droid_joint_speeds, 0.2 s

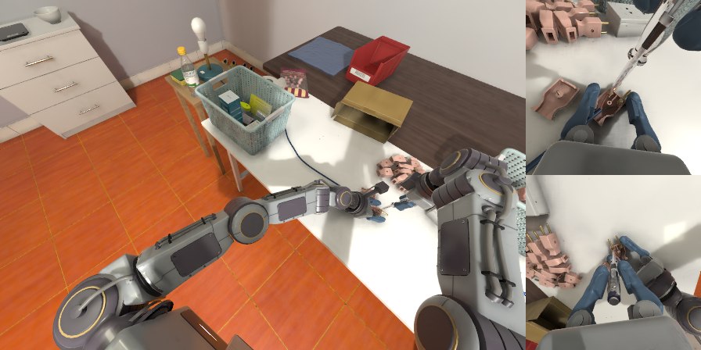R joints 117 -5 3 33 10 -80 -79, 568 -183 114, 6 -1 -100, -96 26 -6, 12. L joints 89 -17 48 31 -5 -19 119, 568 -168 15, 42 -78 -47, -88 -48 0, 38. Torso joints 252. Base. Camera 216 37 558, 42 28 -87, 55 -83 0

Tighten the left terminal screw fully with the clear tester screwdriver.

[-0.17, -0.08, 0.12, -0.34, 0.73, -0.16, 1.27, 1.00, 0.00, 0.00, 0.00, 0.00, 0.00, 0.00, 0.00, 0.58, 0.000, 0.000, 0.000, 0.00]
